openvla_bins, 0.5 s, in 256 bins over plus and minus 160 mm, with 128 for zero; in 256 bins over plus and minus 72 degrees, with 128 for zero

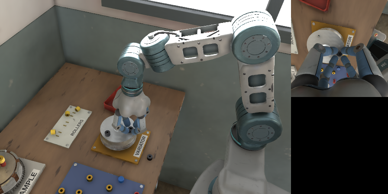R -47 96 867, -5 72 69, 61 57 -55, 19, tips 0 -19 156, 19 0 156, 0 19 157, -19 0 157. Camera 764, 5 -72 -69

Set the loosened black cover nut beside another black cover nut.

128 128 128 123 203 200 37 128 128 128 128 128 128 128 129 128 128 128 128
